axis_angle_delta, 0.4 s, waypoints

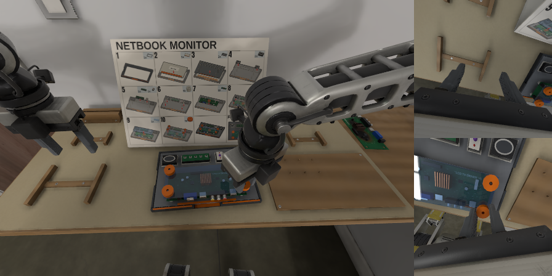R 301 -68 918, 0 0 -100, 57 -82 0, 24. L 339 326 964, 0 0 -100, 15 -99 0, 70. Base. Head 4 47. Camera 120 5 1255, 68 4 -73, 7 -100 0

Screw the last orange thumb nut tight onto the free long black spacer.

right position: 0.0 0.0 0.0; rotation: 0.00 0.00 -1.00 51.9; gripper: 0.0
left position: 0.0 0.0 0.0
base: 0.0 0.0 0.0
